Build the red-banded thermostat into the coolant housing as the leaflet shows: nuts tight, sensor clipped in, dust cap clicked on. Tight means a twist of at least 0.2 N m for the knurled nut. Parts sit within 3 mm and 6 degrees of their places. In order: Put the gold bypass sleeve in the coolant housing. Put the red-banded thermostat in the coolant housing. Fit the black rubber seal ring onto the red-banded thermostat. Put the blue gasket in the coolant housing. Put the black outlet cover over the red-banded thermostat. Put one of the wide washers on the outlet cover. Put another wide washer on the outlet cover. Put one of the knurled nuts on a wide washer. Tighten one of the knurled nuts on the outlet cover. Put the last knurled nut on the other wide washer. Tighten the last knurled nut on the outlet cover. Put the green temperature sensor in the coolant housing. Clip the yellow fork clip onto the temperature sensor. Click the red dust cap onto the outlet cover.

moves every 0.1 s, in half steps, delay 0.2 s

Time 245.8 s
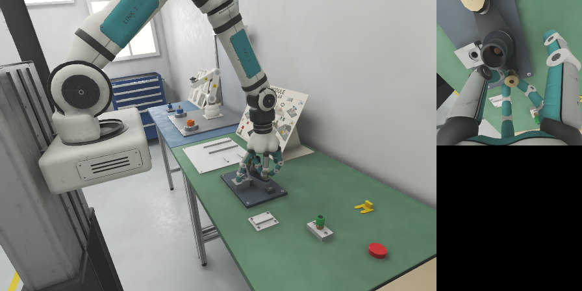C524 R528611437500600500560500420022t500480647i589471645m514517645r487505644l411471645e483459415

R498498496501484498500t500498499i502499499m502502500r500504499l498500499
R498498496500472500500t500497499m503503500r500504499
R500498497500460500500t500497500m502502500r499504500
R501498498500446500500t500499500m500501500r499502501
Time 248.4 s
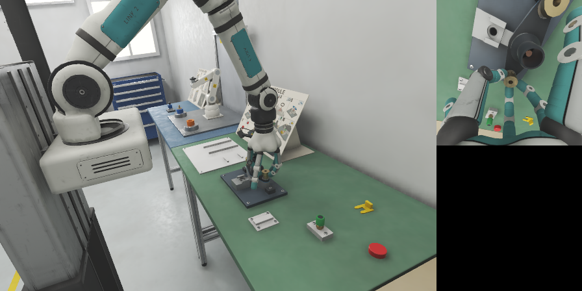C524 R529610437500600500599500485024t500480647i612464629m513518647r490514647l387464629e483459415

Rt500518492i496501504m490487493r507490493l504501504
Rt500519489i494502505m490486491r509488491l506502505
Rt500518490i494502505m490485491l506502505
Rt500517490i494502505l506502505
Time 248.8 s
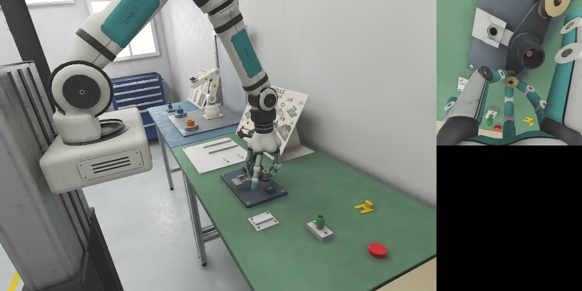C524 R528611437500600500599500485020t500482647i609464632m512517647r490513646l391464632e483459415

Ri494502505l506502505
Ri494502504m491485491l506502504
Ri494502504l506502504
Ri494502504l506502504
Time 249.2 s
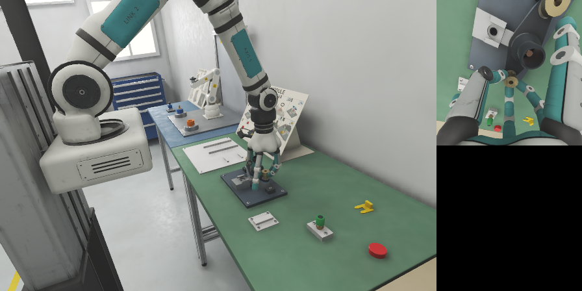C524 R528611437500600500599500485020t500482646i602467638m511517647r491513646l398467638e483459415

R500498497500504497500i493502504l507502504
R501498498500514497500i494502504l507502504
R501498498500520500500t500518489i495502502m490484490
R503498500500522500500t500520487i497501502m489483489r510486490l504501502
